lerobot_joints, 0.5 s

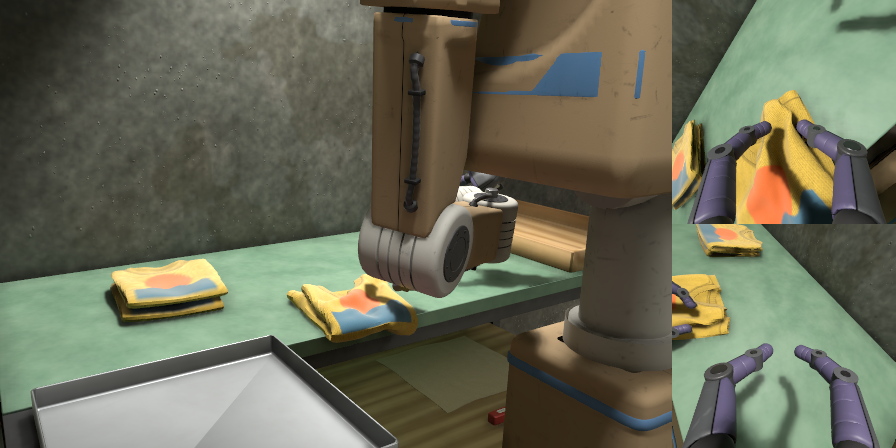R joints 50 41 -77 97 -21 -20 141, 492 -117 927, 55 57 -61, 80 -56 20, 24, tips 0 -21 146, 0 20 146. L joints 6 0 -65 89 57 -45 47, 401 48 847, 76 -8 -64, -53 -66 -54, 29, tips 0 23 146, 0 -22 146. Torso joints 591. Base. Camera -389 614 1175, 84 -49 -24, -51 -86 1
{"right_j1.pos": 49.8, "right_j2.pos": 41.1, "right_j3.pos": -76.6, "right_j4.pos": 96.8, "right_j5.pos": -20.5, "right_j6.pos": -20.4, "right_j7.pos": 140.9, "right_grip.pos": 19, "right_thumb_x.pos": 0.0, "right_thumb_y.pos": -20.9, "right_thumb_z.pos": 146.1, "right_index_x.pos": 0.0, "right_index_y.pos": 19.9, "right_index_z.pos": 146.4, "left_j1.pos": 6.2, "left_j2.pos": 0.2, "left_j3.pos": -64.8, "left_j4.pos": 89.0, "left_j5.pos": 57.1, "left_j6.pos": -45.2, "left_j7.pos": 47.5, "left_grip.pos": 23, "left_thumb_x.pos": 0.0, "left_thumb_y.pos": 23.3, "left_thumb_z.pos": 145.7, "left_index_x.pos": 0.0, "left_index_y.pos": -22.3, "left_index_z.pos": 146.3, "t1.pos": 591.2, "forward.pos": 0.0, "left.pos": 0.0, "turn_left.pos": 0.0}

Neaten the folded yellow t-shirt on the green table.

{"right_j1.pos": 49.7, "right_j2.pos": 41.1, "right_j3.pos": -76.6, "right_j4.pos": 96.8, "right_j5.pos": -20.5, "right_j6.pos": -20.4, "right_j7.pos": 140.9, "right_grip.pos": 19, "right_thumb_x.pos": 0.0, "right_thumb_y.pos": -21.3, "right_thumb_z.pos": 145.8, "right_index_x.pos": 0.0, "right_index_y.pos": 19.8, "right_index_z.pos": 146.5, "left_j1.pos": 6.9, "left_j2.pos": 0.7, "left_j3.pos": -62.8, "left_j4.pos": 86.4, "left_j5.pos": 52.1, "left_j6.pos": -44.2, "left_j7.pos": 51.3, "left_grip.pos": 23, "left_thumb_x.pos": 0.0, "left_thumb_y.pos": 22.6, "left_thumb_z.pos": 145.4, "left_index_x.pos": 0.0, "left_index_y.pos": -22.6, "left_index_z.pos": 146.4, "t1.pos": 591.0, "forward.pos": 0.0, "left.pos": 0.0, "turn_left.pos": 0.0}
